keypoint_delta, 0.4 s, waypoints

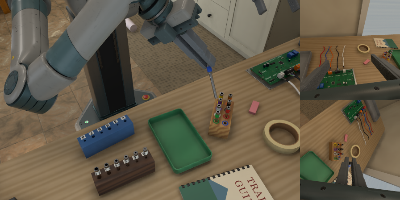R 119 407 514, 65 76 -2, 70 -60 -38, 10. L 376 416 771, 23 54 -81, -90 -19 -39, 128. Camera 650, -3 72 69, 100 4 0

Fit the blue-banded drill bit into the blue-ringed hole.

R543551441528462566501494551 L500500500500500500500500500
